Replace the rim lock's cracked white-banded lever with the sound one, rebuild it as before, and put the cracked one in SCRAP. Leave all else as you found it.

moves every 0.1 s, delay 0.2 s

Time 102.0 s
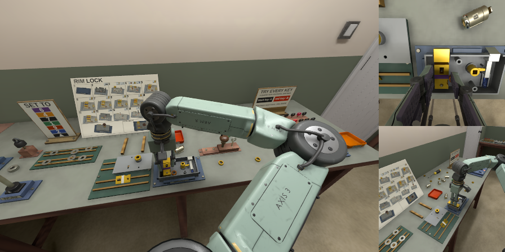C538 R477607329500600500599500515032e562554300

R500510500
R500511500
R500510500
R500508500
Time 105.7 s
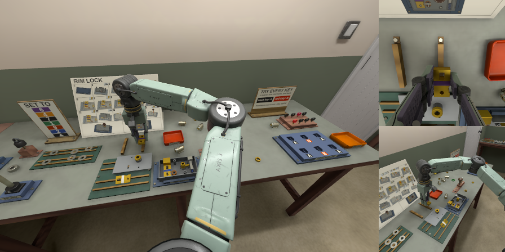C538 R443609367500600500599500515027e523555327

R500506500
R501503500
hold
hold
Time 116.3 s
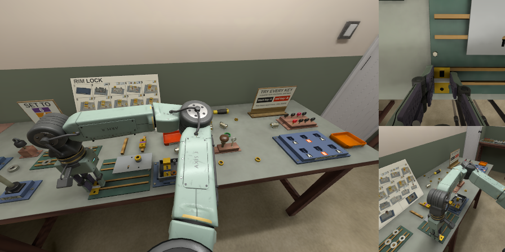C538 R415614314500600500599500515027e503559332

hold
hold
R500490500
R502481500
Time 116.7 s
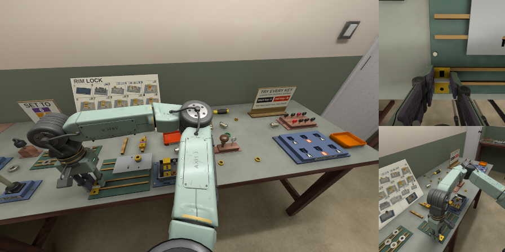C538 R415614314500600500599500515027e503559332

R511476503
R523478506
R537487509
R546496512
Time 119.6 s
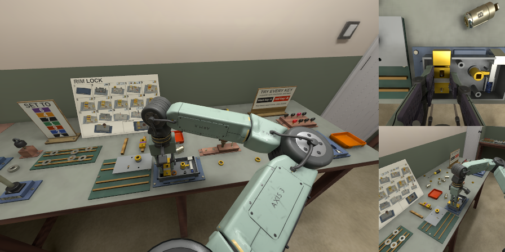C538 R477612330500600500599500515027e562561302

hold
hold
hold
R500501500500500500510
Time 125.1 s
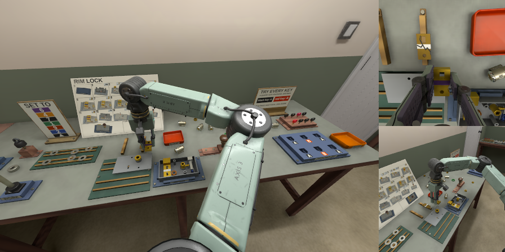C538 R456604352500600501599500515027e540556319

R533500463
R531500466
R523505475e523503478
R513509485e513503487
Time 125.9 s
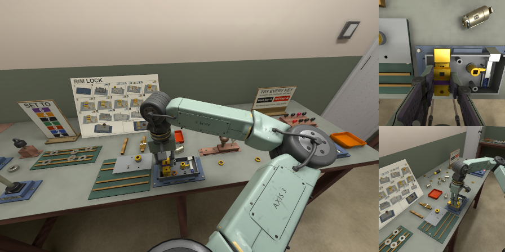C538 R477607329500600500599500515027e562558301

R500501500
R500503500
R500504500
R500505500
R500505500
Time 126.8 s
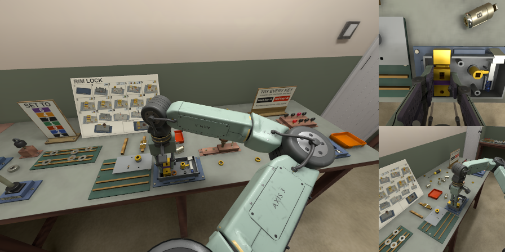C538 R477610329500600500599500515027e562560302

R500504500
R500504500
hold
hold
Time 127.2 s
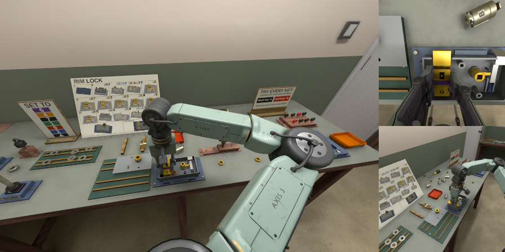C538 R477612329500600500599500515027e562561302

R500500500500500500510
R500500500500500500504
R500499500
R500490500
R499480500500503500500
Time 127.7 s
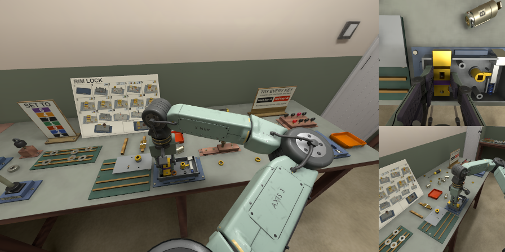C538 R477612330500600500599500515031e562561302

R494479502500517500500
R488485504500533500500
R483492506500545500500
R482497507500550500500
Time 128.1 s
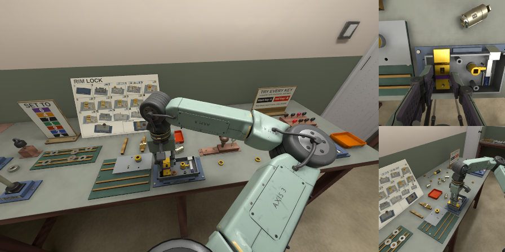C538 R475605330500600500600500498031e560554302

R482500507500553500500e484488510
R481500507500555500503e484495513
R481501507500555501500e484504516
R481500507500554501500e484501514
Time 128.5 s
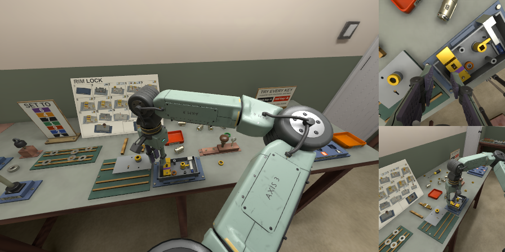C538 R468604333501600500573500432032e553548306

R481500507500555501500e485506515
R481500507500555500500e484499512
R481500507500554500500e482502513
R481500507500554500500e482498511
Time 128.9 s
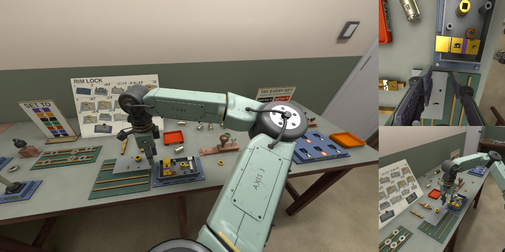C538 R461604336500600500514500401034e548549311

R481500507500554500500e483503512
R481500507501553500500e483498510
R481500507501553500500e483500510
R482500507501551500500e483500509
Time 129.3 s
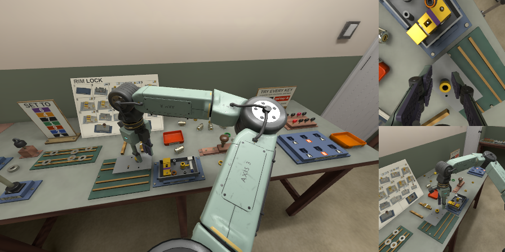C538 R452604339500600499432500426034e538548317

R488506504500537500500e489502506
R493510503500522500500
R497508501500510501500
hold
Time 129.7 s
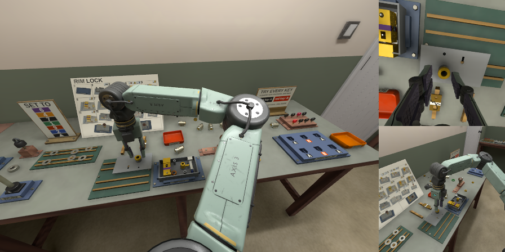C538 R445605341501600500402501480034e533548320

hold
hold
R500506500
R499512500
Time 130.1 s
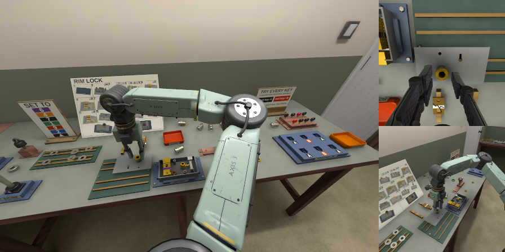C538 R445607342500600500401500486034e533549320

R499514500
R500512500
R500508499
hold
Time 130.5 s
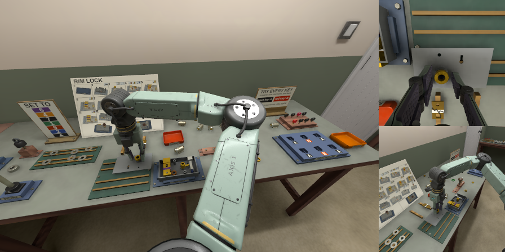C538 R445611342500600500401500486034e533550321

R500500500
hold
R500500500500500500476
R500500500
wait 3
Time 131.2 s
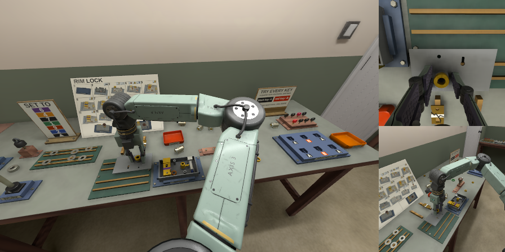C538 R445613341500600500401500486035e533551321

hold
hold
hold
hold
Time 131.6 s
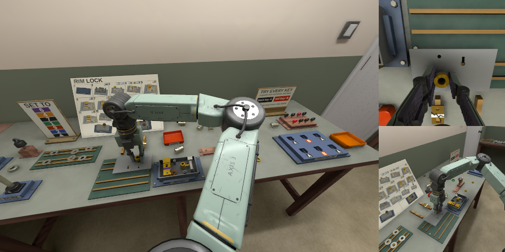C538 R445613341500600500401500486025e533551321

hold
hold
hold
R500490500
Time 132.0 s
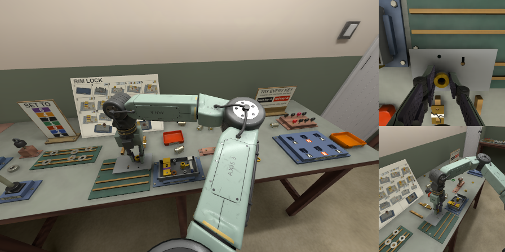C538 R445613341500600500401500486024e533551321

R501479500
R508472499
R518472497
R533481494
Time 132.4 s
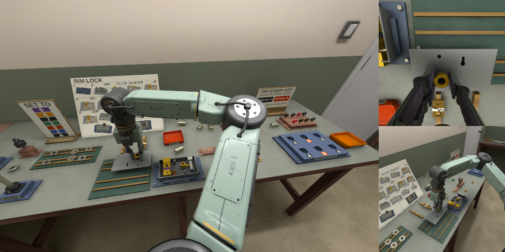C538 R446606341500600500401500485024e534548320

R544492493
R550499492
R550499492
R551499491e540511469
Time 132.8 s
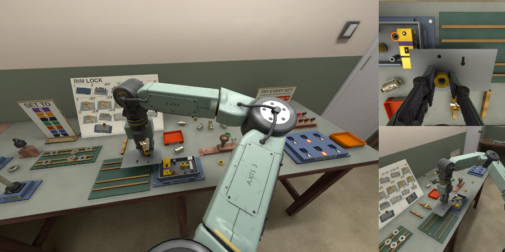C538 R460601339499600500401499485024e544547313

R550499491
R549500492
R545501493
R530505495
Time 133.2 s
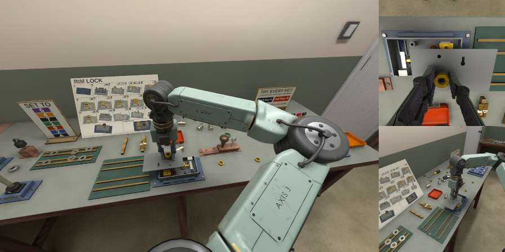C538 R481602335499600500401499485024e561551299

R516508497
R505507499
hold
hold
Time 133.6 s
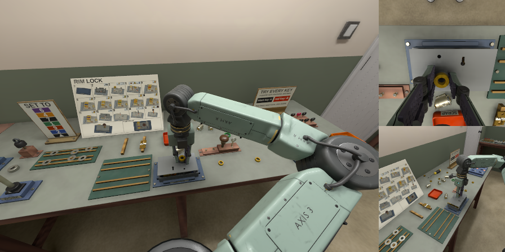C538 R492604333500600500401500485024e570555289

hold
R500500500
R500502500501500500500
R500504500
R500505500
R500505500
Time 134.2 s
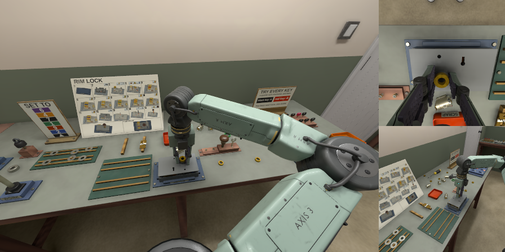C538 R492605333500600500401500485024e570556289

R500505500
R500503499
hold
hold
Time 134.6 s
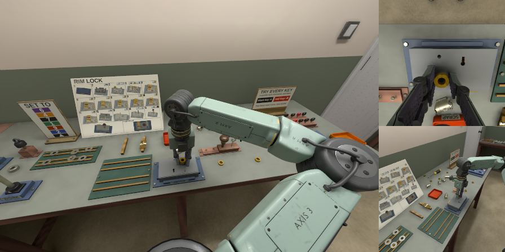C538 R492607333500600501401500485024e571557289

hold
R500501500500500500510
hold
hold
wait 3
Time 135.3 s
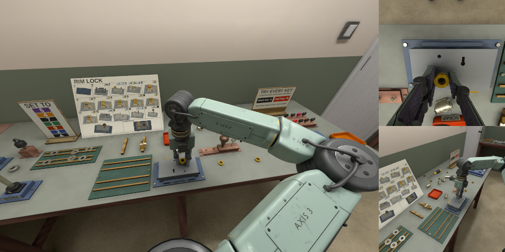C538 R492608333500600501401500486024e571557289

hold
hold
R500495500
R500485500
R508481506500500500494
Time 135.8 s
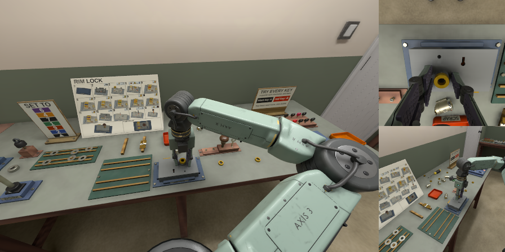C538 R492608333500600501401500486035e571557289

R522485517
R534492527500500500488
R538497530
R539500531500500499494
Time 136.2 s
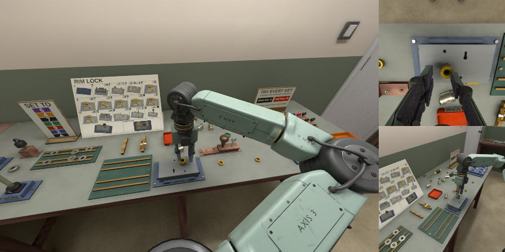C538 R496602336500600501401500485029e571555287

R540501532e502494492
R533507526500500499496e501492493
R522516517
R511523509
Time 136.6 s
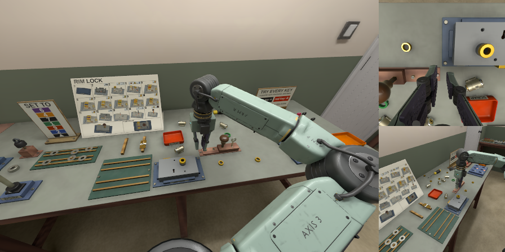C538 R513601349500600500401500485017e573556284

R504523503500500500500
R501516500
hold
hold
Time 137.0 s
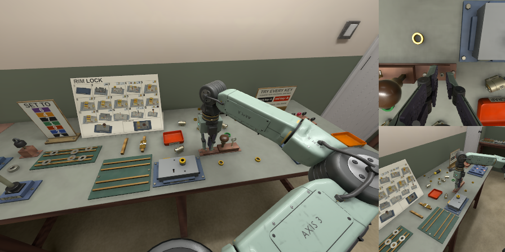C538 R519610354500600500401500485015e574559283

hold
R500503500
R500506500
R500508500
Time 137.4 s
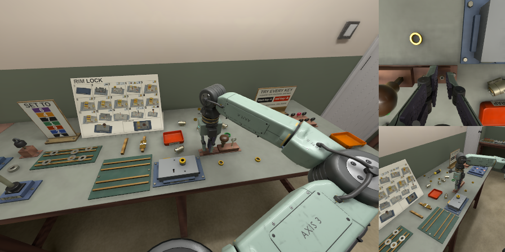C538 R519610354500600500401500485015e575559283

R500507500
hold
hold
R500500500500500500492
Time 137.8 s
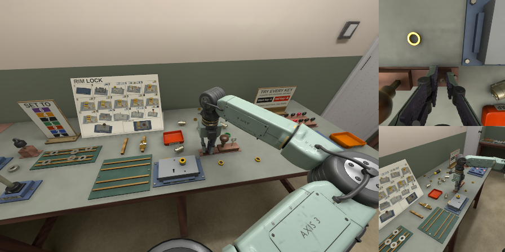C538 R519614354500600500401500485015e575561283

hold
hold
hold
hold
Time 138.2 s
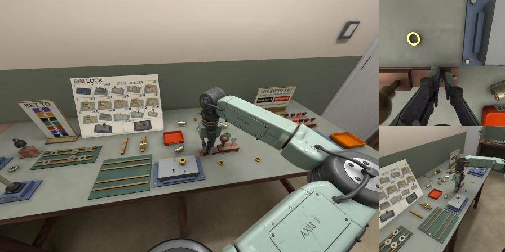C538 R519614354500600500401500485009e575561283

R500500500500500500497
hold
hold
R499491500
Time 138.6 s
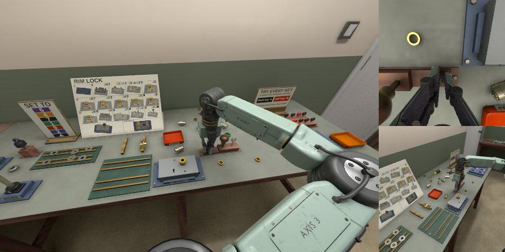C538 R519614354500600500401500485008e575561283

R499481500
R499474499
R497473495
R489477485
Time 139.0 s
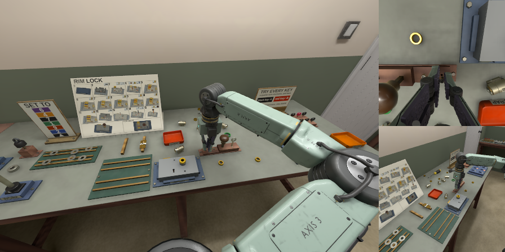C538 R519608353500600500401500485008e574559283

R481483474
R475492467
R471497462
R470500460
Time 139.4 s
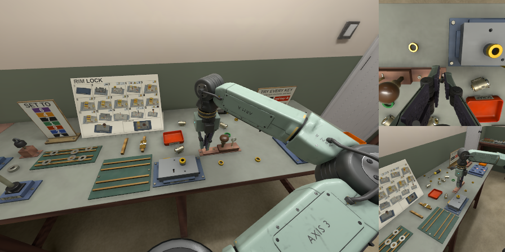C538 R512600344500600500401500485008e574552280

R472500461
R472501463
R476502468
R484507480
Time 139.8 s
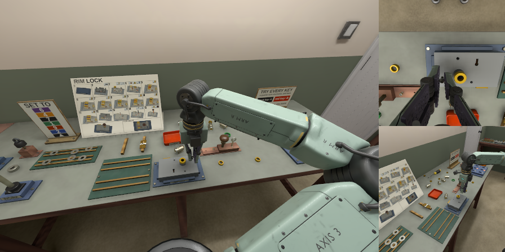C538 R499600328501600501401501486008e574549278

R493510491
R498508498
hold
hold
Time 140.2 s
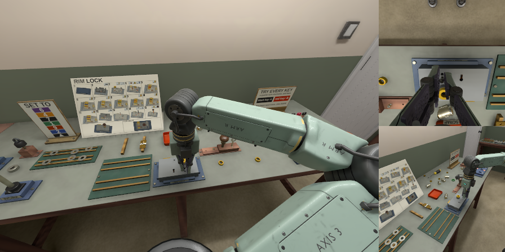C538 R495602322501600500401501485008e573548278

hold
R500502500
R500503500
R500504500
R500505501
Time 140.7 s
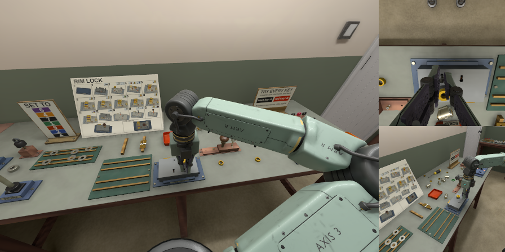C538 R495603322500600500401500485008e573549278

R500505501
R500505500
R500504500
R501505500
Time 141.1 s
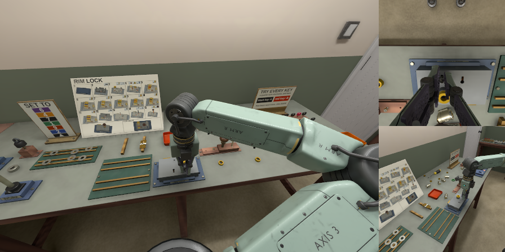C538 R495605323500600500401500485008e574550278

R501505500
R500505500
R499503500
hold
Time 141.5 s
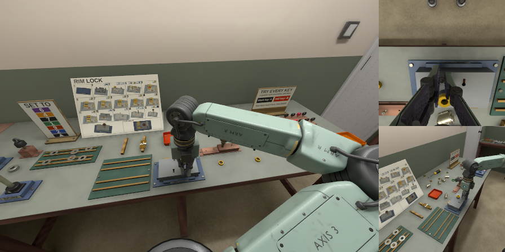C538 R495607322500600500401500485008e574551278

R500500500500500500500
hold
hold
hold
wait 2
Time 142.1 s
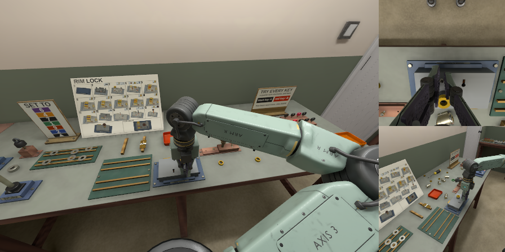C538 R495608322500600500401500485008e574551279

R499500500500522500500
R498500500500544500500e497492499
R498500501500553499500e498496502
R498500501500554500500e498501504
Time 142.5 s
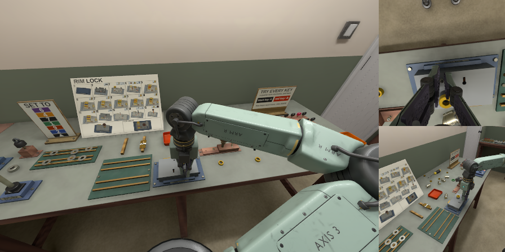C538 R495608323500600500401500515008e573548278

R498500502500554500500e499503505
R498500502500554500500e498500503
R499500503500554500500e498500503
R499500502500546500506e499500502
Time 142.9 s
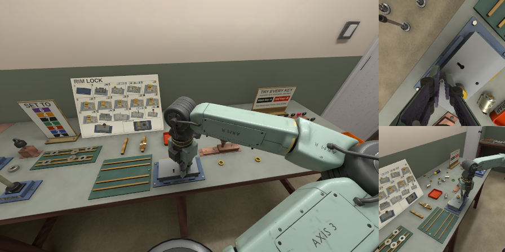C538 R493608323500600500441500581008e573549279

R500500500500507500500
R501501498500465500500e504522508
R502501498500443500500
R502500498500439500500
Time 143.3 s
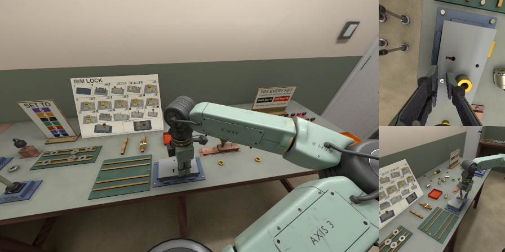C538 R493608323500600500462500592014e573550280

R503500498500438499500e503516504
R503500499501439500500e502510500
R503500500500440500500e502504498
R504500500500439500500e502505498
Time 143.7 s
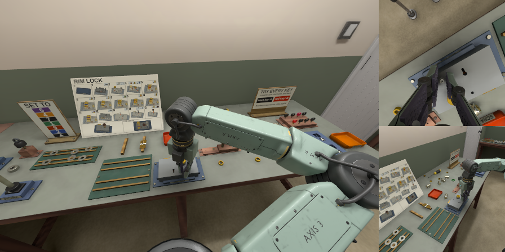C538 R494608323500600500404500529014e574560283

R504500500500438499500e502500497
R503500501500440500500e501505500
R503500502500439500500e501501498
R503500503500438500500e501500498
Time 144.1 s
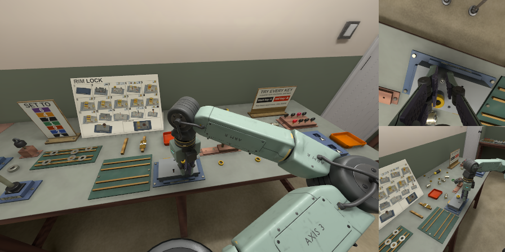C538 R496608323500600500417500445014e575562283

R502500503500439500500e500498499
R499500504500438500500e499492499
R498500504500439500500e498495502
R499500503500446500493e498493500
